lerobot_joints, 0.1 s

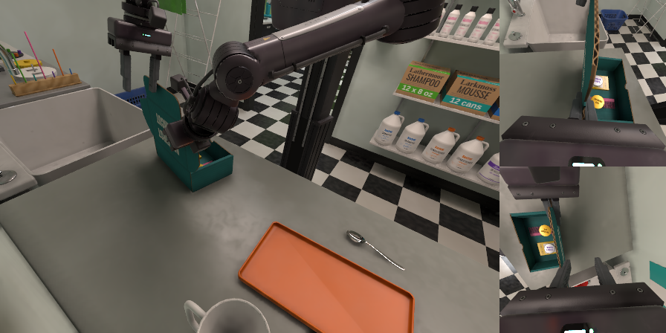R joints 102 2 -112 58 -71 11 59, 634 -15 269, 21 0 -98, 98 -1 21, 45. L joints 77 31 -101 62 -42 36 40, 593 70 149, -2 -71 -71, -100 1 2, 2. Torso joints 936. Base. Camera 817 527 475, -57 -54 -62, -74 67 9
{"right_j1.pos": 102.4, "right_j2.pos": 2.1, "right_j3.pos": -112.3, "right_j4.pos": 58.5, "right_j5.pos": -70.7, "right_j6.pos": 11.2, "right_j7.pos": 58.9, "right_grip.pos": 41, "left_j1.pos": 76.6, "left_j2.pos": 30.9, "left_j3.pos": -101.1, "left_j4.pos": 62.2, "left_j5.pos": -42.5, "left_j6.pos": 35.7, "left_j7.pos": 40.3, "left_grip.pos": 2, "t1.pos": 936.0, "forward.pos": 0.0, "left.pos": 0.0, "turn_left.pos": 0.0}

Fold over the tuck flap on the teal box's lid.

{"right_j1.pos": 102.0, "right_j2.pos": 3.6, "right_j3.pos": -110.9, "right_j4.pos": 61.9, "right_j5.pos": -72.6, "right_j6.pos": 11.9, "right_j7.pos": 60.2, "right_grip.pos": 41, "left_j1.pos": 76.6, "left_j2.pos": 30.9, "left_j3.pos": -101.1, "left_j4.pos": 62.1, "left_j5.pos": -42.5, "left_j6.pos": 35.8, "left_j7.pos": 40.2, "left_grip.pos": 0, "t1.pos": 936.0, "forward.pos": -0.1, "left.pos": 0.0, "turn_left.pos": 0.0}
